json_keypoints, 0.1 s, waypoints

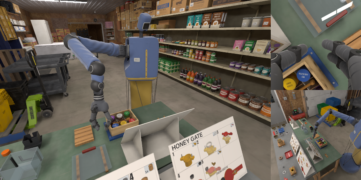R 935 -270 939, 24 3 -97, -23 -97 -9, 36, tips 0 -29 177, 15 21 178, -15 37 178. Base. Camera 1524 -39 1485, -90 -3 -44, -2 100 -2
{"arm": {"points": [905.4, -273.9, 1055.3, 941.0, -243.0, 941.5, 928.2, -297.2, 936.5], "thumb": [0.0, -29.1, 177.0], "index": [15.2, 21.5, 178.0], "middle": [-15.2, 37.1, 178.4]}, "base": [0.0, 0.0, 0.000]}

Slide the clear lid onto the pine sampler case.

{"arm": {"points": [947.8, -306.4, 1051.5, 983.4, -287.0, 936.5, 961.8, -324.6, 931.7], "thumb": [0.0, -19.4, 175.5], "index": [15.2, 18.0, 177.5], "middle": [-15.2, 28.5, 177.9]}, "base": [-0.4, 0.6, 0.000]}
